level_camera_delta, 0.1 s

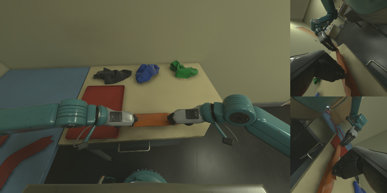R 124 427 200, -16 95 28, -98 -18 3, 0, tips 15 40 125, 22 50 125, 6 48 126. L -63 427 192, 15 94 29, -98 18 -6, 0, tips 14 -41 125, 22 -50 125, 6 -50 126. Base. Head 0 52. Camera 1327, 0 78 62, 100 0 0

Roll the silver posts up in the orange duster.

R500511489502500502500t503528487i496481491m499490494 L500511489501500498500t504471486i497519491m499511494 B500500500 E500500
